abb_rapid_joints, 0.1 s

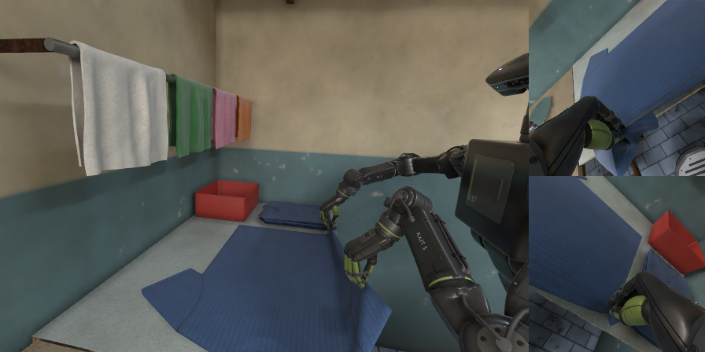R joints 52 72 -67 111 -124 60 -138, 453 -339 62, -15 -1 -99, 99 4 -15, 0, tips 15 42 125, 22 53 126, 3 51 125, -13 47 121, -27 49 109. L joints 42 33 -54 133 30 -111 68, 379 112 110, -13 0 -99, -99 -5 13, 0, tips 13 -41 125, 21 -52 126, 2 -52 125, -13 -47 122, -28 -49 110. Torso joints 466. Base. Camera 484 745 487, 23 -95 -21, -97 -25 4
T_ROB_R: MoveAbsJ [52.3,71.9,-67.0,110.6,-124.2,59.5,-138.3], vmax, fine, tool0;
T_ROB_R: g_MoveTo 0.0;
T_ROB_R: Set_thumb [14.9,41.8,124.6];
T_ROB_R: Set_index [22.4,52.9,126.1];
T_ROB_R: Set_middle [2.6,50.8,125.2];
T_ROB_R: Set_ring [-12.5,47.2,121.2];
T_ROB_R: Set_little [-27.2,49.2,109.5];
T_ROB_L: MoveAbsJ [41.8,32.9,-53.6,132.6,30.1,-110.8,68.5], vmax, fine, tool0;
T_ROB_L: g_MoveTo 0.0;
T_ROB_L: Set_thumb [13.5,-41.0,124.6];
T_ROB_L: Set_index [21.2,-52.4,126.1];
T_ROB_L: Set_middle [1.9,-51.6,125.2];
T_ROB_L: Set_ring [-12.5,-46.7,122.1];
T_ROB_L: Set_little [-27.7,-48.6,109.5];
Set_torso [465.7];
Set_base [0.0,0.0,0.0];

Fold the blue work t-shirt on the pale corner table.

T_ROB_R: MoveAbsJ [54.6,69.4,-66.7,107.3,-120.7,63.1,-141.3], vmax, fine, tool0;
T_ROB_R: Set_thumb [19.7,78.5,104.2];
T_ROB_R: Set_index [19.2,32.2,116.4];
T_ROB_R: Set_middle [4.6,41.0,119.9];
T_ROB_R: Set_ring [-12.5,47.5,121.6];
T_ROB_R: Set_little [-27.9,49.5,109.4];
T_ROB_L: MoveAbsJ [48.0,33.6,-53.9,127.4,37.6,-108.7,68.4], vmax, fine, tool0;
T_ROB_L: Set_thumb [19.8,-78.8,103.8];
T_ROB_L: Set_index [19.0,-30.1,115.2];
T_ROB_L: Set_middle [4.7,-41.3,119.9];
T_ROB_L: Set_ring [-12.5,-47.1,122.0];
T_ROB_L: Set_little [-27.2,-49.4,109.4];
Set_torso [464.5];
Set_base [-0.2,0.0,0.0];
